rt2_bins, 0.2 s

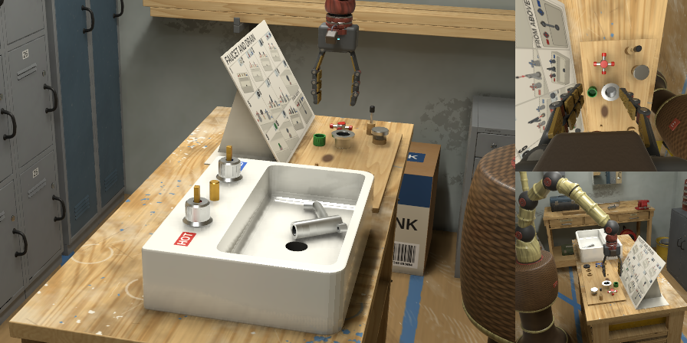R 632 -99 990, -1 1 -100, -92 -40 0, 76. Base. Camera -469 1630 1606, 57 -73 -37, -79 -62 2

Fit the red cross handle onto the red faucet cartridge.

0 133 103 111 128 129 123 108 128 128 128
